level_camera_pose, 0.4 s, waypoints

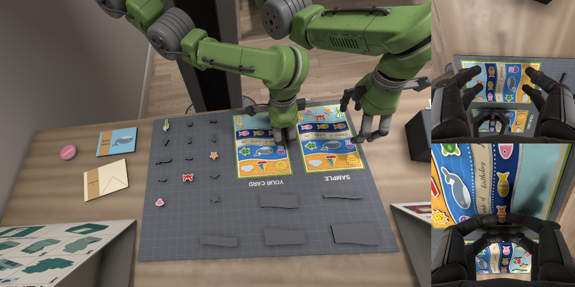R 105 602 345, 8 100 0, -3 0 100, 9, tips 18 -14 131, 18 11 131, -18 6 129, -18 -6 129. L 278 535 317, 0 100 0, 3 0 -100, 76, tips 18 46 147, 18 -46 147, -18 -46 147, -18 46 147. Base. Camera 1415, -13 88 47, 99 15 0
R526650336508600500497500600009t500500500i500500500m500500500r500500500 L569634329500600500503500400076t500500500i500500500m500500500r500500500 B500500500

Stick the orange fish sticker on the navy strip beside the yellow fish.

R526652336509600500497500600000t500502498i500498499m500498499r500502499 Li500499500m500499500
